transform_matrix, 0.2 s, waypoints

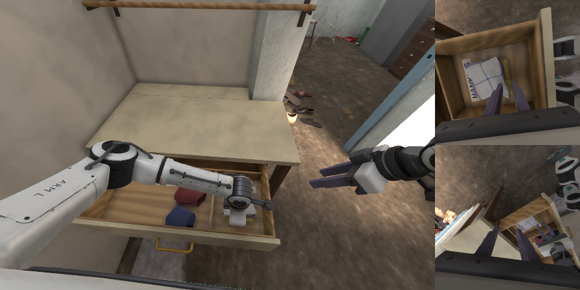R 431 -279 913, 31 31 -90, -71 70 -1, 50. L 370 -41 700, 10 -4 -99, -100 0 -10, 27. Base. Head 6 49. Camera 148 8 1354, 66 7 -75, 10 -100 0
right matrix: -0.627 -0.713 0.313 0.431 -0.645 0.701 0.306 -0.279 -0.438 -0.010 -0.899 0.913; gripper: 0.050
left matrix: -0.004 -0.995 0.095 0.370 -0.999 0.000 -0.036 -0.041 0.036 -0.095 -0.995 0.700; gripper: 0.027
base: 0.000 0.000 0.000
head: 0.099 0.850

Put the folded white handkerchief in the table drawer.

left matrix: -0.004 -0.992 0.127 0.370 -0.999 0.000 -0.033 -0.034 0.033 -0.127 -0.991 0.728; gripper: 0.029
